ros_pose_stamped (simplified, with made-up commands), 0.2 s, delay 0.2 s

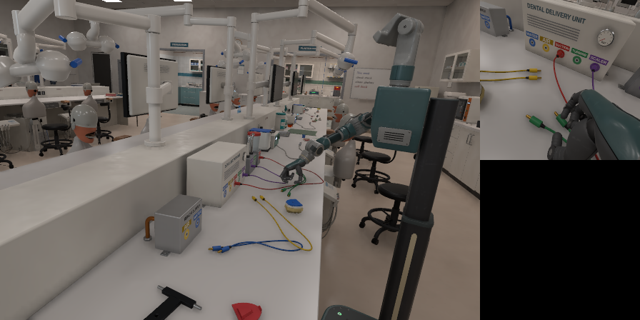R 439 -38 901, -18 39 -90, 91 42 -1, 14, tips 18 27 106, 17 67 107, 6 43 74, -10 41 66, -22 39 60. Base. Camera -26 1239 1385, 49 -83 -27, -85 -53 6
pose: {position: {x: 0.4387, y: -0.0383, z: 0.9012}, orientation: {x: -0.527, y: -0.821, z: -0.116, w: 0.186}}
gripper: {position: 0.0136}
thumb: {thumb_x: 0.0177, thumb_y: 0.0267, thumb_z: 0.1065}
index: {index_x: 0.0173, index_y: 0.0675, index_z: 0.1075}
middle: {middle_x: 0.0058, middle_y: 0.0432, middle_z: 0.0744}
ring: {ring_x: -0.0102, ring_y: 0.0406, ring_z: 0.0660}
little: {little_x: -0.0218, little_y: 0.0388, little_z: 0.0597}
base: {forward: 0.0000, left: 0.0000, turn_left: 0.000}

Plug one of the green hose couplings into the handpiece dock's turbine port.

pose: {position: {x: 0.4340, y: -0.0153, z: 0.8722}, orientation: {x: -0.543, y: -0.823, z: -0.088, w: 0.141}}
gripper: {position: 0.0141}
thumb: {thumb_x: 0.0169, thumb_y: 0.0265, thumb_z: 0.1061}
index: {index_x: 0.0172, index_y: 0.0668, index_z: 0.1075}
middle: {middle_x: 0.0062, middle_y: 0.0432, middle_z: 0.0739}
ring: {ring_x: -0.0102, ring_y: 0.0407, ring_z: 0.0656}
little: {little_x: -0.0215, little_y: 0.0387, little_z: 0.0597}
base: {forward: 0.0000, left: 0.0001, turn_left: 0.000}
